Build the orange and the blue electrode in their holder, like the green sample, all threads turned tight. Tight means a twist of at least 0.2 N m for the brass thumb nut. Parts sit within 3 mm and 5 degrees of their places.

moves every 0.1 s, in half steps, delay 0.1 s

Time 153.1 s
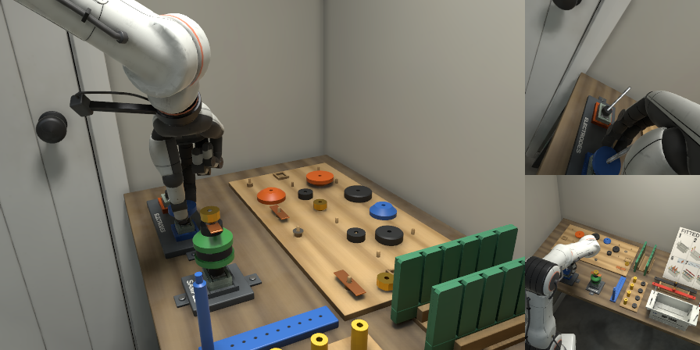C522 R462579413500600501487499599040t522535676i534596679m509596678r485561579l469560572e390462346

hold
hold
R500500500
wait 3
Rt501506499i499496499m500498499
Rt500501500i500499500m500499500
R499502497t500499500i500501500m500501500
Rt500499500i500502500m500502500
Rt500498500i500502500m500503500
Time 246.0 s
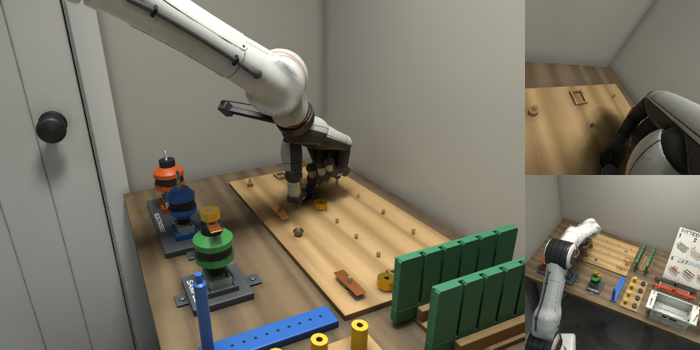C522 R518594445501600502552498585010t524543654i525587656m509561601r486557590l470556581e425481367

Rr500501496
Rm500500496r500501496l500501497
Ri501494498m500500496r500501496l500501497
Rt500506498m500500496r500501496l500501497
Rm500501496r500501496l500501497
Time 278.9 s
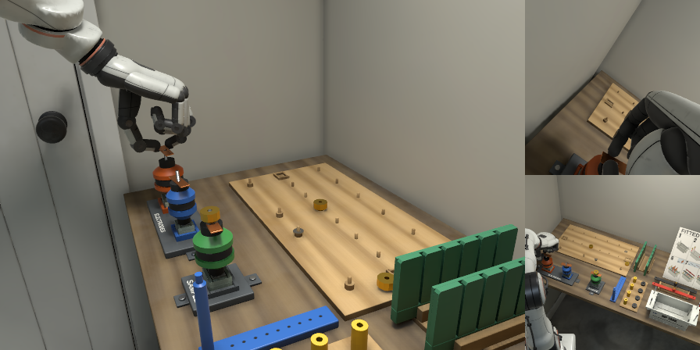C522 R451566443503600503591496542000t524549655i526578657m509562595r485558585l469557577e375460340

hold
hold
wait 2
R499496497
R499494497
R498496499
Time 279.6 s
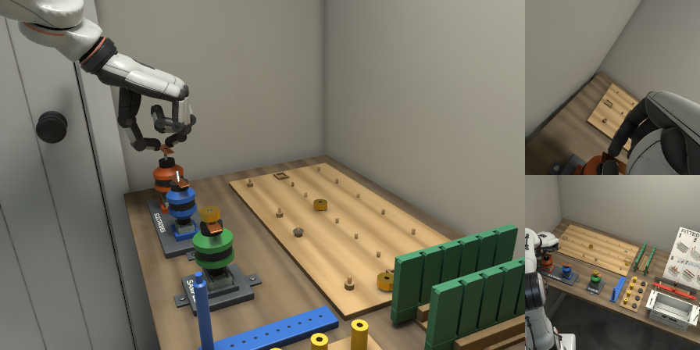C522 R451565442503600503591496542000t524549655i526578657m509562595r485558585l469557577e375460339

hold
hold
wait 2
R501502498
R501504498
R498506499
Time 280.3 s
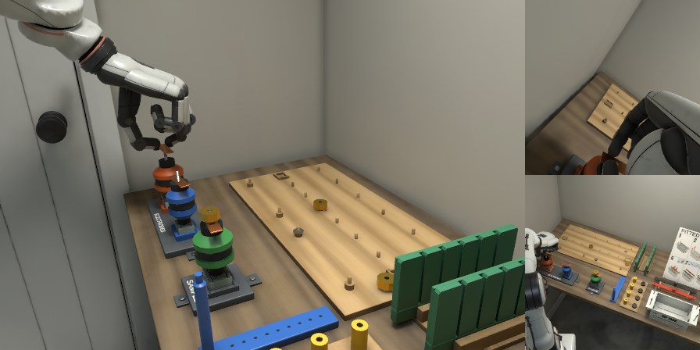C522 R451565443503600503591496542000t524549655i526578657m509562595r485558585l469557577e375460339

R498504499501500498500
R499506497
hold
R501502498
hold
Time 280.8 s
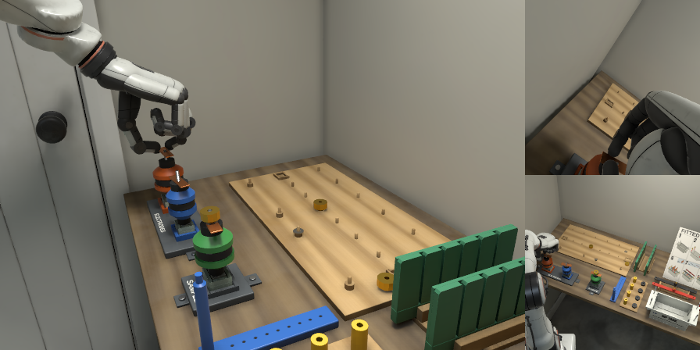C522 R451567443504600503591495542000t524549655i526578657m509562595r485558585l469557577e375460340

hold
hold
R498506499t501505498r500501499l501500499
R498514499m500501499r500501498l501501498
R501516498t501504498i500497498m500501498
R501512498
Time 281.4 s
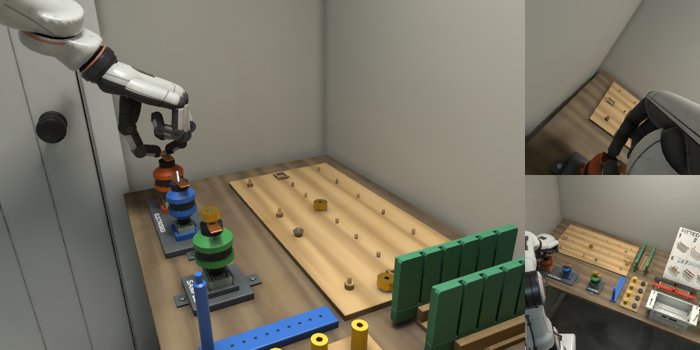C522 R450569443504600503591495542000t525549655i526578657m509563595r486559584l469558576e376460341

Ri500497499m500500501r500500501l501500501
Rt501503498l501499501
Rt500502499i500498499m500499503r500500502l501499502
Rm500499503r500500503l501499502
Rr500500502
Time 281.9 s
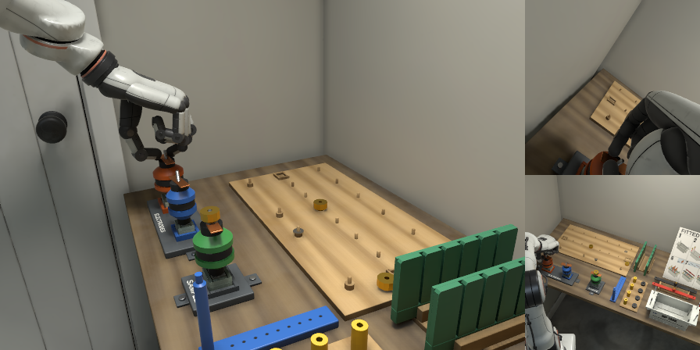C522 R451570443504600503591495542000t524549655i526579658m510562596r486559585l470557577e376460341

Rt500501500i500499500m500501499r500500499l500500499
Rt500499500i500501500m500501498r500500498
Rt500498500
Rt500497500i499502500
Rt500497500i499503500
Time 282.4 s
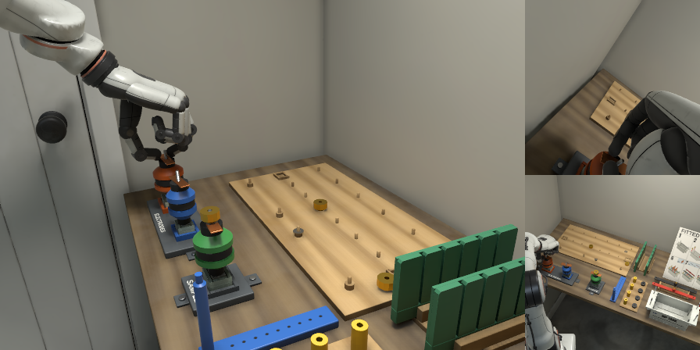C522 R451570443504600503591495542002t524548655i526580658m510563595r486558585l469557577e376460341

Rt500495500i499508500m500500502r500500502l500500502
Rt500497500i499507499m500500503r500498504l501498503
Rt501500500m499501505r500499506l501498504
Rt500502500m499501505r500500506l501499504
Rm500500503r500500503
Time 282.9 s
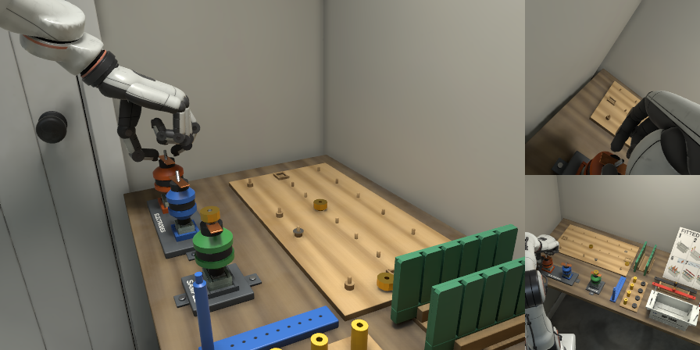C522 R451570443504600503591495542010t525544655i525588657m509563599r486557590l470555581e376460341

Rm500500503r500500502l500500502
Rm500500503r500500502l500500502
hold
Rm500499502
R501496498t500497500i500502500m500499502
R501478498t500496500i500503500
R502458497500498500500
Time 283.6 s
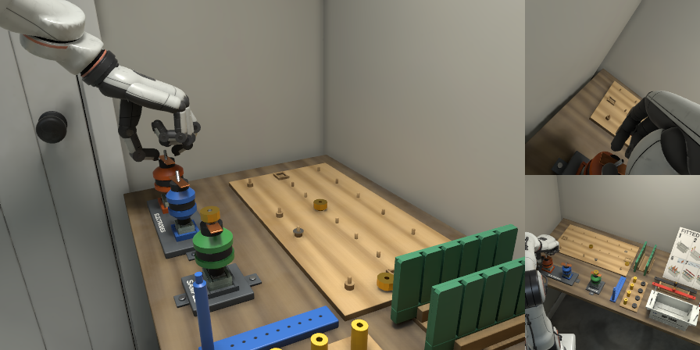C522 R451569443504600503591495542010t524544655i525590657m509562605r486557594l470555584e376460341

R514446490500494500500
R530446479500490500500
R556476465500486500500
R577508452500482500500
R579528452500482500500
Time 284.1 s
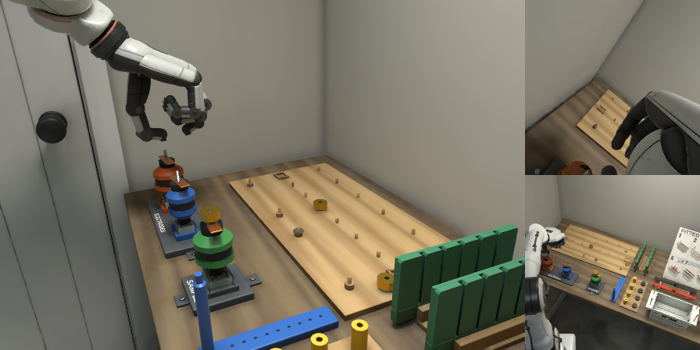C522 R459560437503600503587496550013t524542655i525591657m509562606r486557594l470555584e373460337

R577530452501484498500
R569530457499486497500
R564528461499486497500
R561526461499486497500
R562526460499486497500
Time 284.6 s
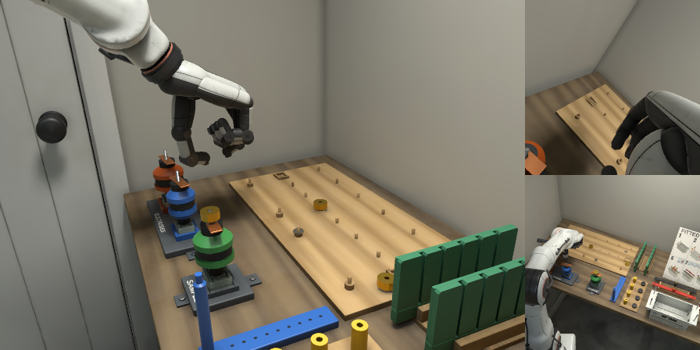C522 R479568426503600504578496563013t524542655i525591657m509562606r486557594l470555584e379460342

R561526461499486497500
R561528461501486498500
R566530457501486498500
R574532453499484497500
R572530456499482497500
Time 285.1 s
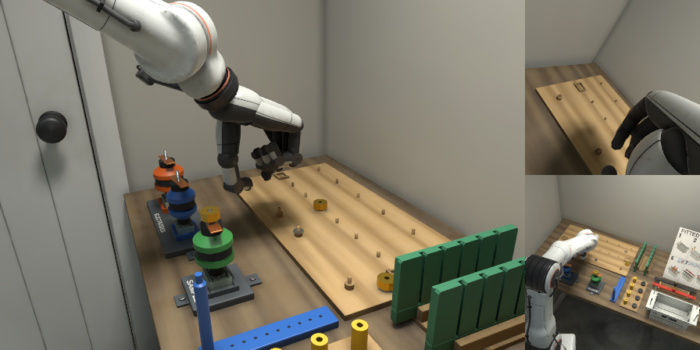C522 R496576416502600504568495573013t524542655i525591657m509562606r486557594l470555584e392462347

R564528461499484497500
R550524468499488497500
R541524474501490498500
R529522481
R518520488498498499500
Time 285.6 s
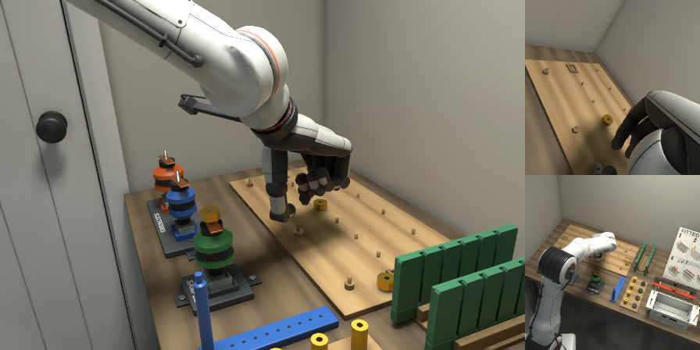C522 R512583407502600505558495581013t524542655i525591657m509562606r486557594l470555584e409467349

R506512494498500499500
hold
hold
hold
hold
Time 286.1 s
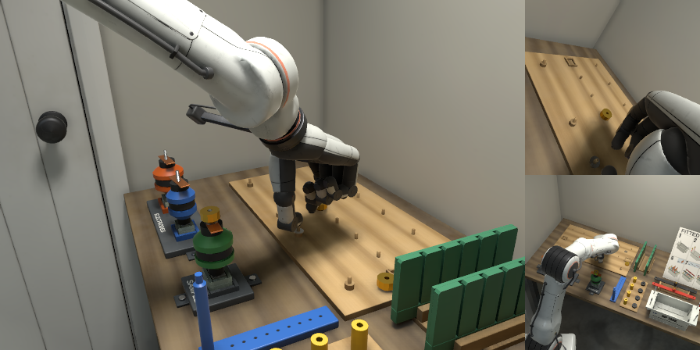C522 R513586406503600504558495581013t524542655i525591657m509562606r486557594l470555584e412469349

R497498501
R494496501
hold
R498498499
hold
hold
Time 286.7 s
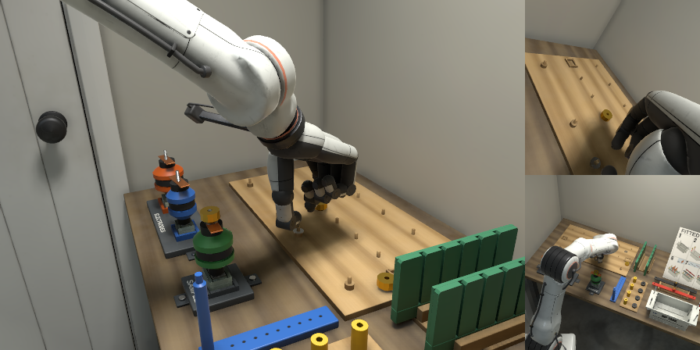C522 R513585406503600504558495581013t524542655i525591657m509562606r486557594l470555584e411469349

R493510503
R488522507
R490528505
R492524505
R496518502
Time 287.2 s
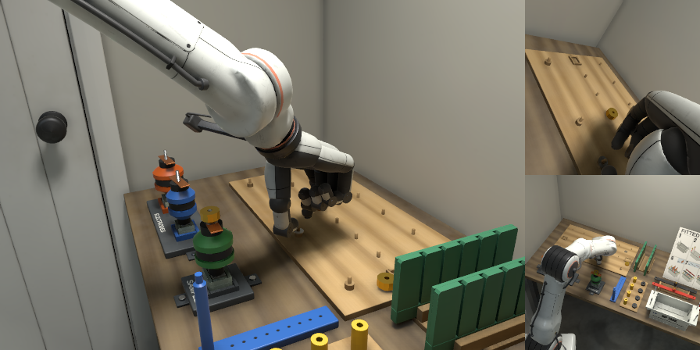C522 R512590407503600504558495581013t524542655i525591657m509562606r486557594l470555584e413469350

R497514501
hold
hold
hold
Rt500507500i500494500
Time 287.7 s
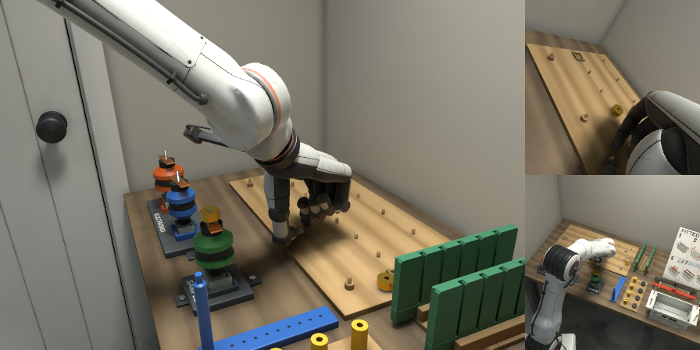C522 R511593408503600504558495581013t524542655i525591657m509562606r486557594l470555584e414470351

R499498497
Ri500494500
Ri501494500
Rt500501500i501494500
Rt500502500i501494500
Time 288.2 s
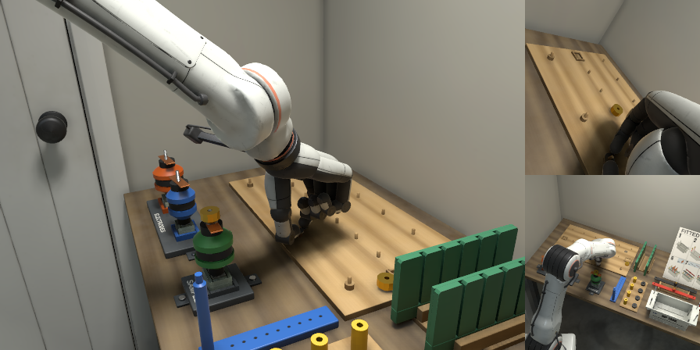C522 R511593407503600504558495581002t524549655i525583657m509562605r486557594l470555584e414470351

Rt500503500i500494500
Rt500504499i500494499
Rt500501499i500498498
Rt501503498i501496497m500500497r500500497l501501498
Ri501495497m500499495r500500496l501501496
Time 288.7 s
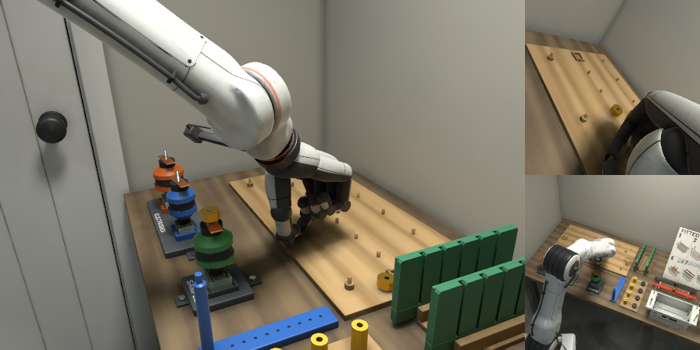C522 R511593408503600504558495581000t524550655i526580658m509562605r486557594l470555584e414470351

Rr500500496
Rm500500495r500500496l501501496
Rm500500495r499500496l501501497
Rm500500496r499500496l500501497
Rt500503498m500500496r500501496l500501497
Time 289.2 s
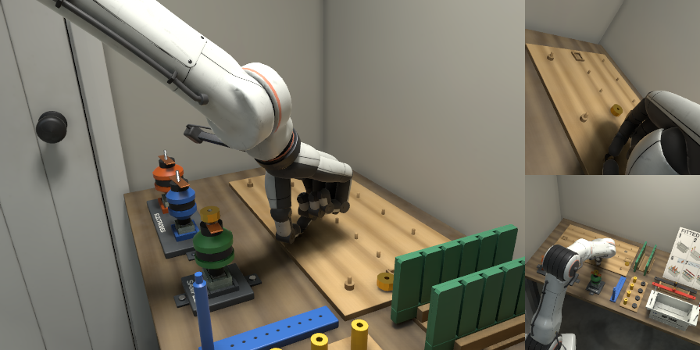C522 R511593408503600504558495581000t524550655i526579658m509561597r486557587l470557578e414470351

hold
Rm500501497r500501497l500501497
hold
Rm500502498r499502498
hold
hold
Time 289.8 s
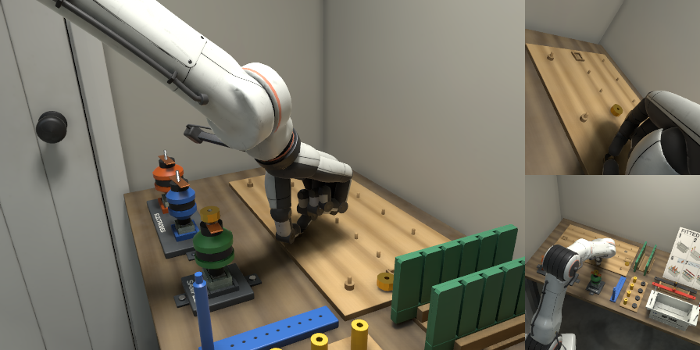C522 R511593408503600504558495581000t524550654i526579658m509563592r486560582l469559574e414470351

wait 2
R498490499
R498482499
R497468498
R493460500
R480450508500504500500
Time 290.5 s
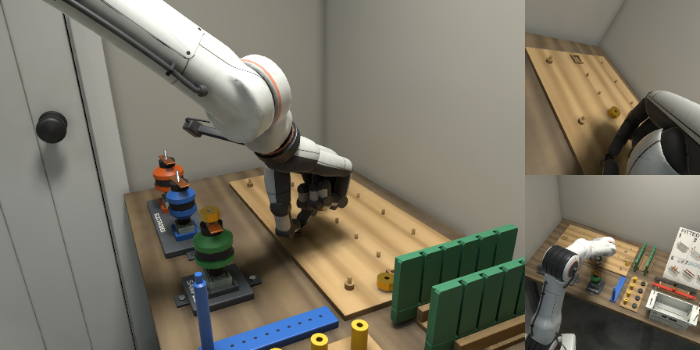C522 R511590408503600504558495581000t524550654i526579658m509564591r486560582l469559574e412469350

R460448521500508500500
R435450534500514500500
R418456542500518500500
R419464540500518500500
R427468536500516500500
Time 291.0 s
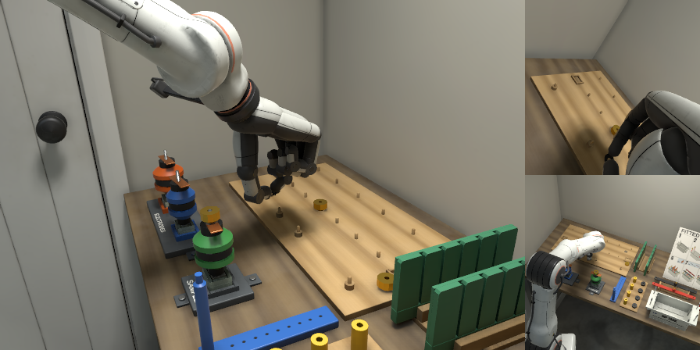C522 R498577414503600504566495575000t524550654i526579658m509564591r486560582l469559574e396463348

R432468534500514500500
R436470532501514503500
R438472533501514503500
R441474531501514503500
R437472531501514503500
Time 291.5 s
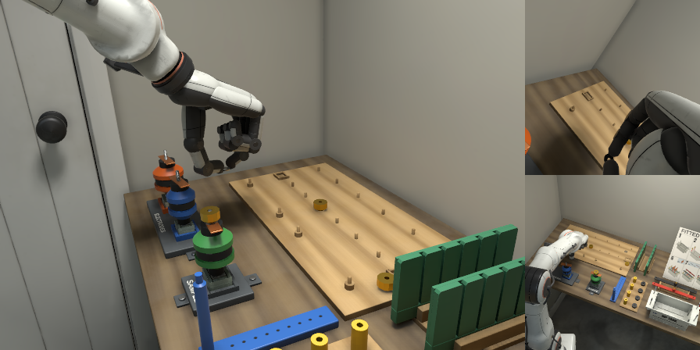C522 R480569423505600503576494565000t524550654i526579658m509564591r486560582l469559574e380460343

R436470532501514503500
R436472532499514502500
R436472532499516502500
R440474530501514503500
R449478527501512503500
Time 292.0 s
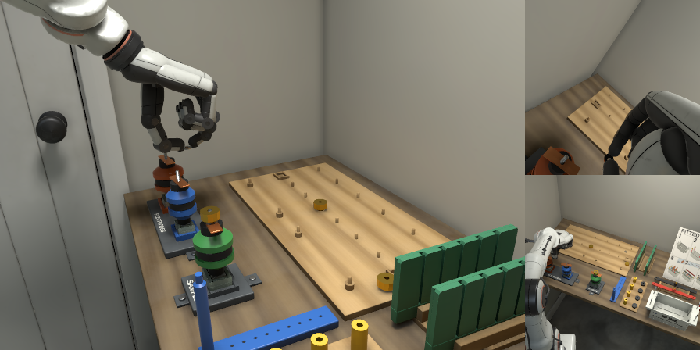C522 R463561432505600503585494553000t524550654i526579658m509564591r486560582l469559574e372460336

R461488520499508502500
R474502514
R486508507
R494506501
hold
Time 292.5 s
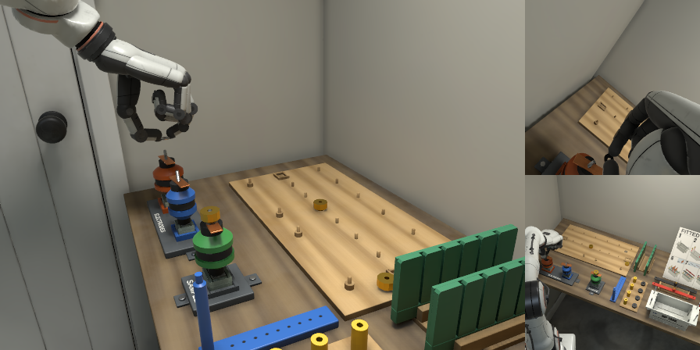C522 R453559437505600502588495548000t524550654i526579658m509564591r486560582l469559574e371460334

hold
R501500498502500501500
hold
hold
R496510507501500496500
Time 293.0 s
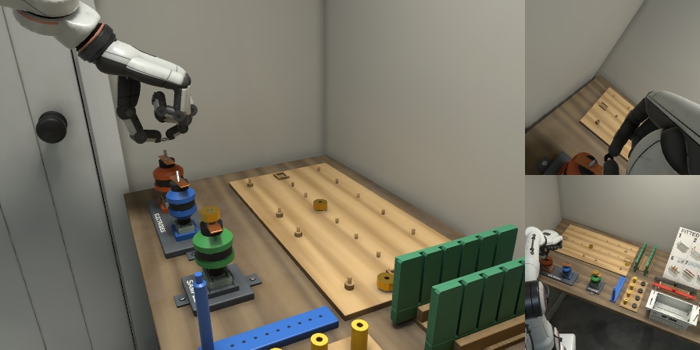C522 R453560437504600503588495548000t524550654i526579658m509564591r486560582l469559574e371460334

R491522513503500492500
R490524512503500492500
R494518506
hold
hold
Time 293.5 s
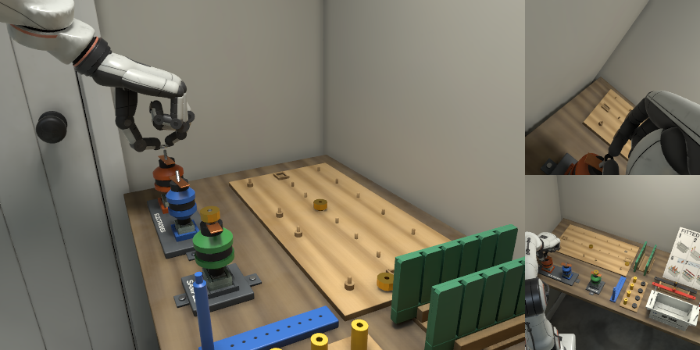C522 R452564440509600504587490548000t524550654i526579658m509564591r486560582l469559574e372460335

hold
Rt500503499i501495496
hold
hold
R501500498
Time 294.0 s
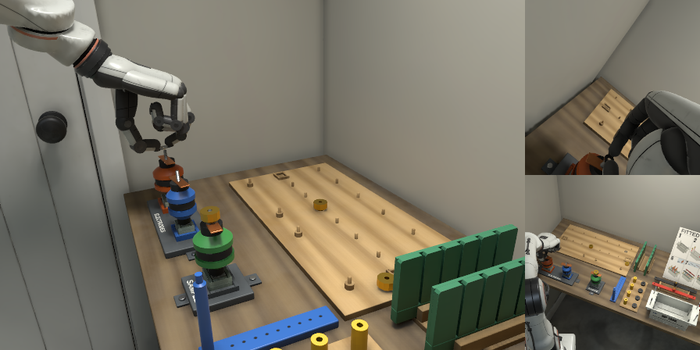C522 R452564440509600504587490548001t524549655i526579656m509564591r486560582l469559574e372460335

R502500497
R502500497
hold
hold
R500500500
R500502500
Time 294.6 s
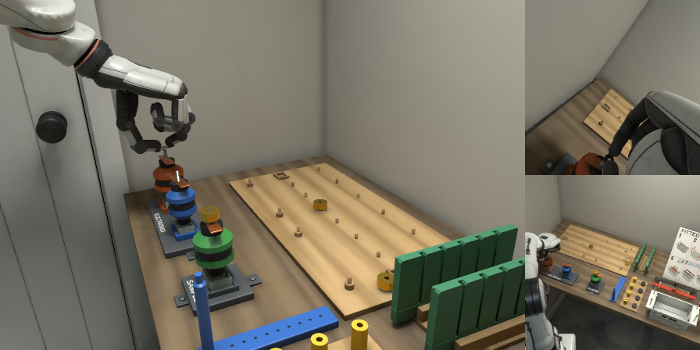C522 R452565439509600504587490548001t524549655i526578656m509564591r486560582l469559574e372460335

R500504500
R498506499
R498506499
R499504497
R499504497i501496499
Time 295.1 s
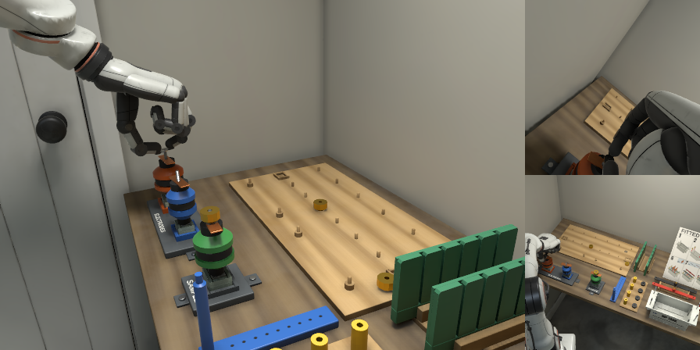C522 R452566440509600504587490548001t524549655i526578656m509564591r486560582l469559574e373460336

hold
R501498498
R501498498
hold
hold
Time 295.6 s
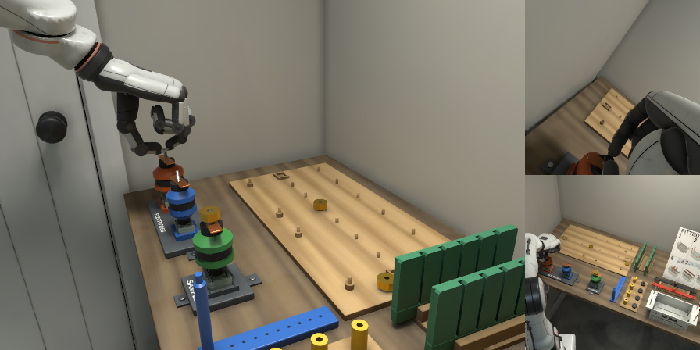C522 R452566440509600504587490548001t524549655i527578657m509564591r486560582l469559574e373460336

Ri500497498
hold
R498498499
R498494499
R499490497
R501492498
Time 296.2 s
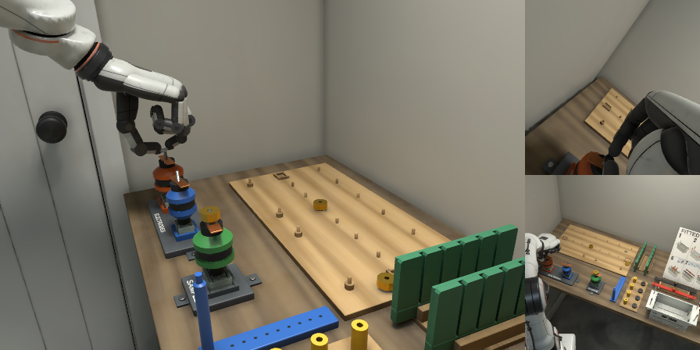C522 R452565440509600504587490548001t524549655i526578656m509564591r486560582l469559574e373460336

hold
hold
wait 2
R501502498
R501504498
R501506498
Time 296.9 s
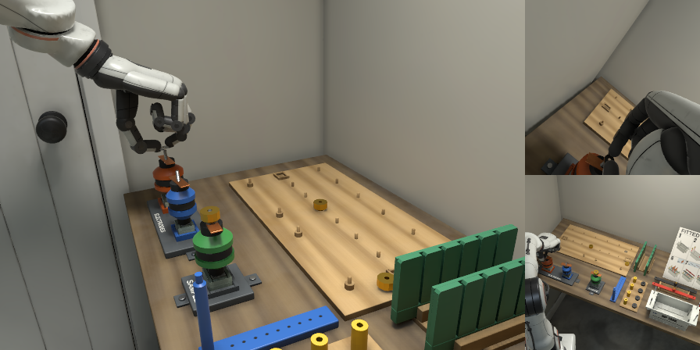C522 R452565440509600504587490548001t524549655i526578656m509564591r486560582l469559574e373460336

R498504499
R498504499501500498500
R500504500
hold
R499498497
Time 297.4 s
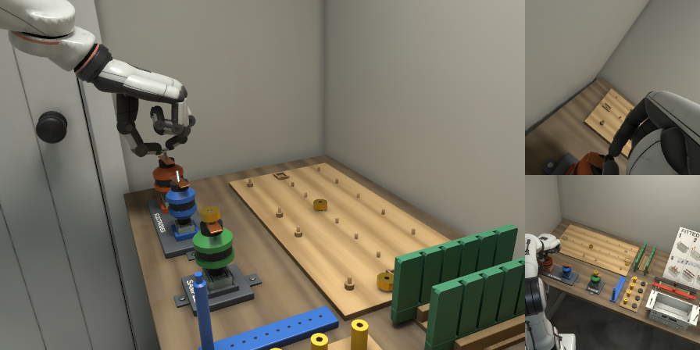C522 R452566440510599505587489547001t524549655i526578656m509564591r486560582l469559574e373460336

hold
hold
hold
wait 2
R501494498
R500490500499500502500
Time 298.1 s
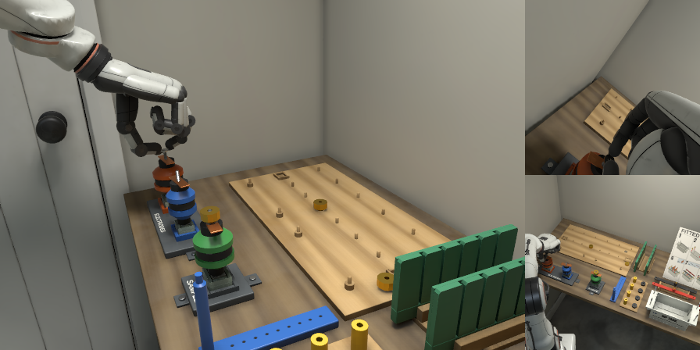C522 R452566440509599505587490547001t524549655i526578656m509564591r486560582l469559574e373460336

R498490499t501505498i500498500
R497496501
R498498499
hold
hold
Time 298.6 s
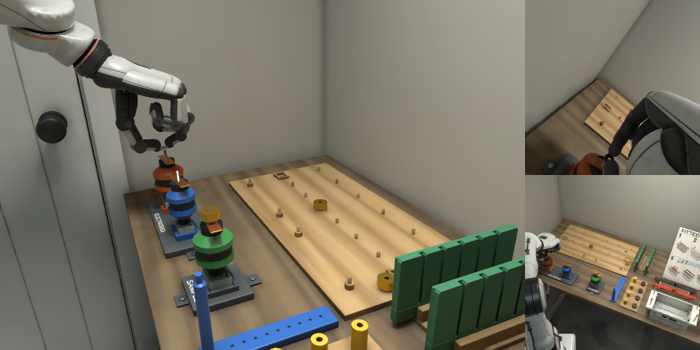C522 R452564440509600504587490548000t524550655i526579658m509564591r486560582l469559574e373460335

R500500500i501496498
R500502500
R501504498
R499506497
R499506497
R501506498
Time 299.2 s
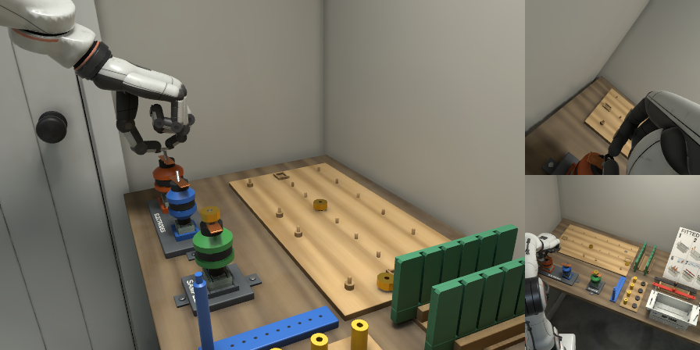C522 R452565440509600504587490548000t524550655i526579658m509564591r486560582l469559574e373460336

hold
R498498499
hold
hold
hold
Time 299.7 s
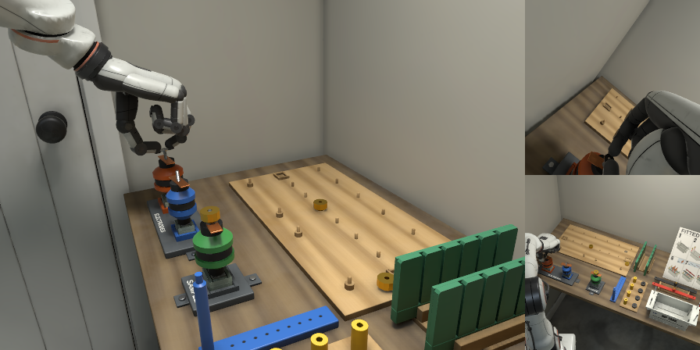C522 R451566440509600504587490548000t524550654i526579657m509564591r486560582l469559574e373460336

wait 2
R501496498
R501492498
hold
R500496500
R502498501501498498500
hold
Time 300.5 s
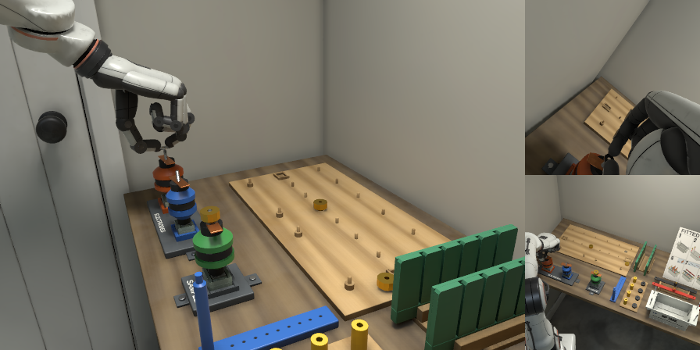C522 R452565440509600504587490548000t524550655i526579657m509564591r486560582l469559574e373460336

R499498497500500500500
R499498497
hold
R501500498
R501502498
R501504498
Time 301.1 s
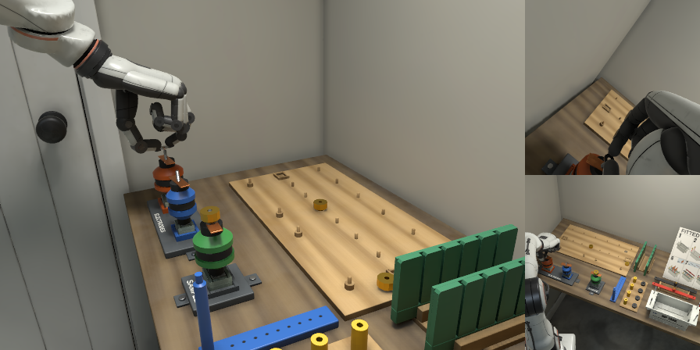C522 R452565440509599504587490548000t524550655i526579657m509564591r486560582l469559574e373460335

R501504498
R498504499
R498506499
R500506500
R501498498
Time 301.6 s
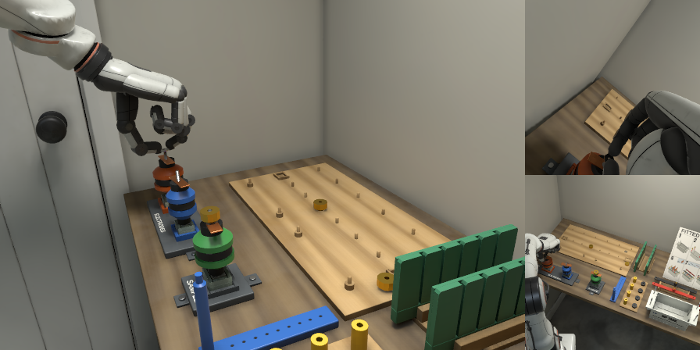C522 R452566440509599504587490548000t524550654i526579657m509564591r486560582l469559574e373460336

hold
hold
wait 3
R498496499
R499492497
hold
